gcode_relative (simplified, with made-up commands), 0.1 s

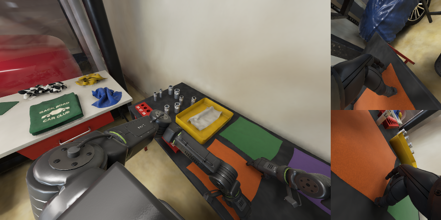R 524 -195 18, 25 -6 -97, 26 97 1, 37, tips 13 5 104, 12 73 105, 6 37 62, -9 34 55, -18 33 50. L 313 -138 18, 17 -5 -98, 26 97 0, 37, tips 12 -5 105, 13 -73 105, 5 -36 62, -8 -34 55, -18 -32 50. Base. Head 36 44. Camera 120 47 599, 58 43 -69, 59 -81 0

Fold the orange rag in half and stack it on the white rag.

T1 G91 G1 X0.0 Y0.0 Z0.0 A0.0 B0.0 C0.0 S37.9
T2 G91 G1 X0.0 Y0.0 Z0.0 A0.0 B0.0 C0.0 S36.8
